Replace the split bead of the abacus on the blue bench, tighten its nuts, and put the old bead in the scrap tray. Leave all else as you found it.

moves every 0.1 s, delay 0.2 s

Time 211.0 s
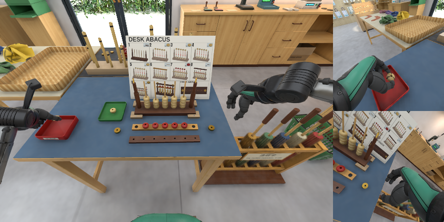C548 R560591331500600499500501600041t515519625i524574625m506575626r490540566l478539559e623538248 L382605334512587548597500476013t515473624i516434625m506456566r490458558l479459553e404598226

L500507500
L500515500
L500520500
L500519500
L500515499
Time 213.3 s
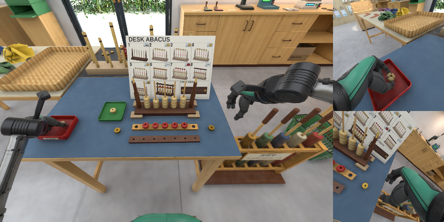C548 R560591331500600499500501600041t515519625i524574625m506575626r490540566l478539559e623538248 L382615334512587548597500475015t515474624i516432625m506455566r490458559l479459553e407599223

L521466509500501500500m500501505r500502503
L535476516501503500500t500504500m500500506r500502504
L546489520501505500500i500498500m500501505r500501503l500500502
L551497522501506499500m500500503e511504523
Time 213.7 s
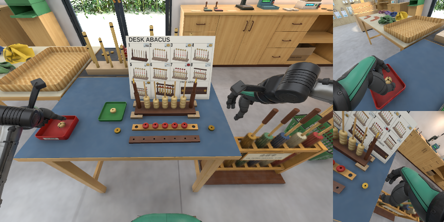C548 R560591331500600499500501600041t515519625i524574625m506575626r490540566l478539559e623538248 L386603336512587549597501475023t515480624i516427625m506456568r490460561l479460555e405598229

L552499523501506499500r500500502l500500502e512503523
L552500522502506499500i499500500m500500501l500500502e515503523
L551500522502506499500r500499502e518503523
L547502520501505499500l500500501e518503521
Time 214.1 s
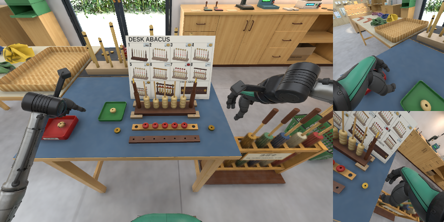C548 R560591331500600499500501600041t515519625i524574625m506575626r490540566l478539559e623538248 L406600345516586549595500468026t515481624i516425625m506456574r490461564l478460557e409599238

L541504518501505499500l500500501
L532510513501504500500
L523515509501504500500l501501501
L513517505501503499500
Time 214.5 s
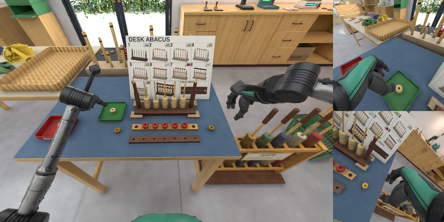C548 R560591331500600499500501600041t515519625i524574625m506575626r490540566l478539559e623538248 L426601354521585549592500461026t515481624i515425625m506457574r490460566l478460559e416600247

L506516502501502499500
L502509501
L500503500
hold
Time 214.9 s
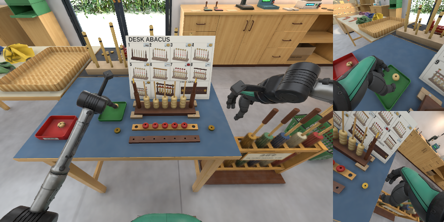C548 R560591331500600499500501600041t515519625i524574625m506575626r490540566l478539559e623538248 L433607357523584549590500457026t515481624i515425625m506457574r490460566l479461559e419601247

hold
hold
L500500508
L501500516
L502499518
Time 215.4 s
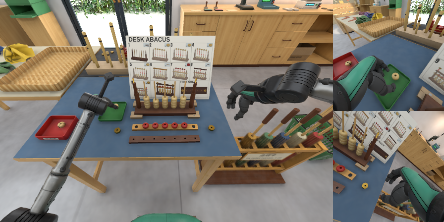C548 R560591331500600499500501600041t515519625i524574625m506575626r490540566l478539559e623538248 L433608357523584549590500457026t515481624i515425625m506457574r490460566l479461559e419602247

L501499514
L500499508
hold
hold
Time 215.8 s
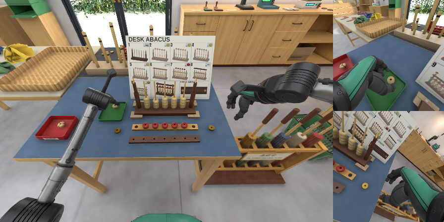C548 R560591331500600499500501600041t515519625i524574625m506575626r490540566l478539559e623538248 L433608363523584549590500457026t515481624i515425625m506457574r490460566l479461559e421600252

hold
hold
L501506500t500499500
L501512500t501494500i501505500m500500499r500500499l500500499e498501497
L501515500t500498500i500501500m500500501r499500500l500500501e498501496
